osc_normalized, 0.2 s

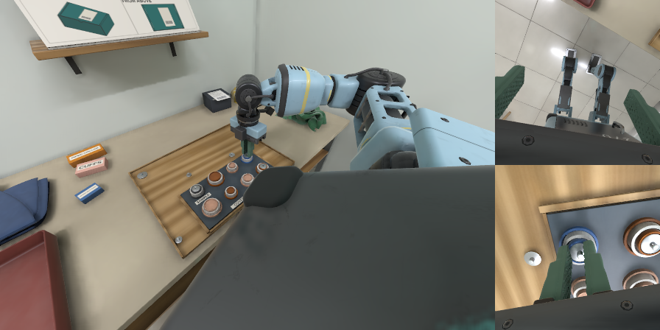R 404 -452 55, 1 1 -100, -98 17 -1, 15. L 345 123 320, 0 0 -100, 0 -100 0, 110. Base. Head -60 45. Camera 179 -70 436, 36 -61 -71, -86 -51 0

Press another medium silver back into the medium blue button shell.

[-0.003, -0.003, 0.012, 0.000, 0.000, 0.000, 0.73, 0.000, 0.000, 0.000, 0.000, 0.000, 0.000, -1.00, 0.000, 0.000, 0.000, 0.000, 0.000]
